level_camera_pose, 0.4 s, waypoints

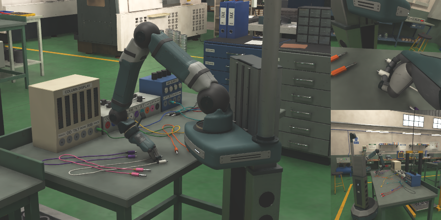R -32 771 1911, 45 86 23, 44 0 -90, 0, tips 18 35 105, 19 57 107, 6 43 67. Base. Camera 767, 0 28 96, 100 0 0
R492693728545586523544500410000t500500500i500500500m500500500 B500500500

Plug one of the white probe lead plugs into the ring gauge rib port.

R492692727546586523544500410000t502521486i505478484m500500497
